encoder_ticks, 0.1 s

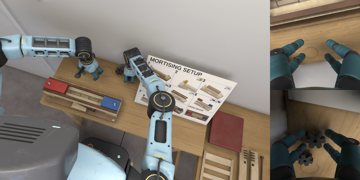R joints 72 1 -97 42 83 -72 -147, 561 -38 827, 0 0 -100, -98 -18 0, 40, tips 19 -28 131, 19 28 131, -19 28 131, -19 -29 131. L joints 88 39 -102 102 -95 77 142, 464 140 932, 0 0 -100, 18 98 1, 46, tips 19 31 131, 19 -31 131, -19 -31 131, -19 31 131. Torso joints 748. Base. Camera 124 -131 1757, 37 4 -93, 30 -95 8
2865,2065,946,2530,2987,1232,375,40,19,-28,131,19,28,131,-19,28,131,-19,-29,131,3053,2496,884,3204,972,2927,3668,46,19,31,131,19,-31,131,-19,-31,131,-19,31,131,748,0,0,2048

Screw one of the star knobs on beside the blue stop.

2863,2061,946,2523,2988,1233,371,22,19,-20,131,19,19,131,-19,20,131,-19,-20,131,3053,2496,884,3204,972,2927,3668,46,19,31,131,19,-31,131,-19,-31,131,-19,31,131,748,0,0,2048
